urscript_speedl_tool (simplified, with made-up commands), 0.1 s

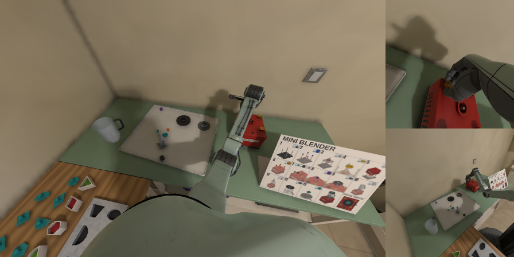R 320 569 619, 0 100 0, 48 0 88, 16, tips 19 40 148, 31 76 150, 8 74 150, -14 48 76. Base. Head -29 49. Camera 713, 0 76 65, 100 0 0

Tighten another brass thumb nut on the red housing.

speedl(in_tool([0.002, -0.004, -0.004, 0.00, 0.00, 0.34]), a=5)
rq_move(252)
set_thumb([0.010, 0.011, -0.012])
set_index([0.000, 0.000, 0.000])
set_middle([0.000, -0.021, -0.004])
set_ring([0.000, -0.004, -0.010])
set_base([0.000, 0.000, 0.00])
set_head([0.00, 0.00])
